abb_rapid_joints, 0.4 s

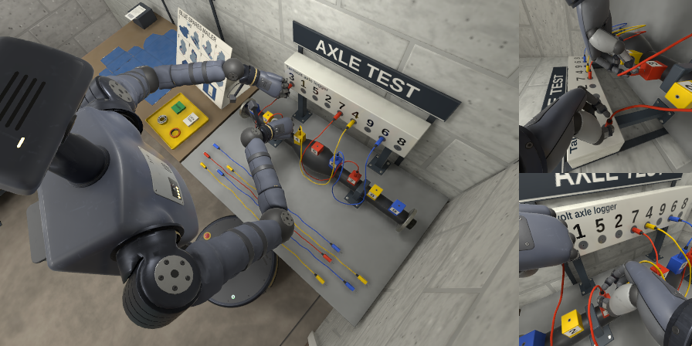R joints 43 -5 -85 74 -11 -65 132, 523 212 167, 30 61 -74, 91 -40 4, 4, tips 15 34 124, 16 62 125, 6 45 62, -11 43 56, -22 42 51. L joints 16 53 -29 103 57 -33 -65, 582 290 227, 71 20 -68, -27 96 0, 7, tips 14 -30 124, 18 -60 125, 7 -45 63, -10 -43 56, -22 -42 51. Torso joints 914. Base. Camera 270 -334 1027, 7 42 -91, 88 -46 -14
T_ROB_R: MoveAbsJ [42.9,-5.3,-85.0,74.1,-11.4,-64.6,132.4], vmax, fine, tool0;
T_ROB_R: g_MoveTo 4.2;
T_ROB_R: Set_thumb [15.1,34.1,123.8];
T_ROB_R: Set_index [16.1,61.6,124.8];
T_ROB_R: Set_middle [6.3,44.9,62.5];
T_ROB_R: Set_ring [-10.5,43.4,55.6];
T_ROB_R: Set_little [-22.1,41.7,50.7];
T_ROB_L: MoveAbsJ [16.1,53.4,-29.1,103.2,57.2,-33.1,-65.0], vmax, fine, tool0;
T_ROB_L: g_MoveTo 7.2;
T_ROB_L: Set_thumb [13.7,-30.3,124.2];
T_ROB_L: Set_index [17.6,-60.3,125.1];
T_ROB_L: Set_middle [6.8,-44.9,62.5];
T_ROB_L: Set_ring [-10.4,-42.6,55.6];
T_ROB_L: Set_little [-21.9,-41.6,50.6];
Set_torso [913.9];
Set_base [0.0,0.0,0.0];

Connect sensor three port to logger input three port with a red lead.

T_ROB_R: MoveAbsJ [43.4,-5.4,-85.4,74.8,-11.6,-65.6,132.4], vmax, fine, tool0;
T_ROB_R: g_MoveTo 5.4;
T_ROB_R: Set_thumb [15.3,31.6,123.7];
T_ROB_R: Set_index [15.2,62.2,124.7];
T_ROB_R: Set_middle [6.3,41.9,66.4];
T_ROB_R: Set_ring [-9.5,39.4,59.6];
T_ROB_R: Set_little [-21.1,38.7,53.7];
T_ROB_L: MoveAbsJ [14.6,53.5,-28.7,104.2,55.7,-32.1,-64.4], vmax, fine, tool0;
T_ROB_L: g_MoveTo 7.9;
T_ROB_L: Set_thumb [14.7,-30.3,124.2];
T_ROB_L: Set_index [15.5,-63.1,125.1];
T_ROB_L: Set_middle [6.8,-42.5,70.3];
T_ROB_L: Set_ring [-10.4,-41.3,60.0];
T_ROB_L: Set_little [-22.0,-40.4,54.8];
Set_base [-0.1,0.0,0.0];
